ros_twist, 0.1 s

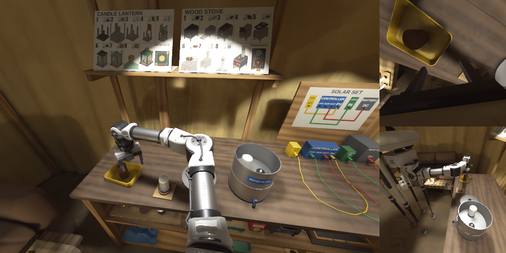R 619 466 128, 0 0 -100, 76 -65 0, 80. Base. Camera 255 29 676, 80 27 -54, 32 -95 0

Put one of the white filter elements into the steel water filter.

twist: {linear: {x: -0.009, y: -0.237, z: 0.016}, angular: {x: 0.01, y: 0.01, z: 0.31}}
gripper: {position: 0.080}
cmd_vel: {linear: {x: 0.000, y: 0.000}, angular: {z: 0.00}}
